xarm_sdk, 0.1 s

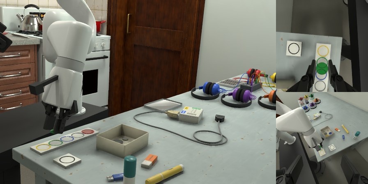R 337 -200 1110, 30 73 -62, 83 -52 -21, 89. L 341 -46 869, -2 -34 -94, -100 7 0, 31. Camera 930 -639 1187, -47 84 -26, 86 50 6
right.set_servo_cartesian([337.3, -200.5, 1110.2, -161.2, -49.5, 43.7])
right.set_gripper_position(850)
left.set_servo_cartesian([341.0, -45.6, 868.5, -179.9, -19.6, -93.8])
left.set_gripper_position(298)

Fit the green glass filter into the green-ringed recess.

left.set_servo_cartesian([340.2, -46.8, 861.5, -179.8, -19.9, -93.7])
left.set_gripper_position(262)
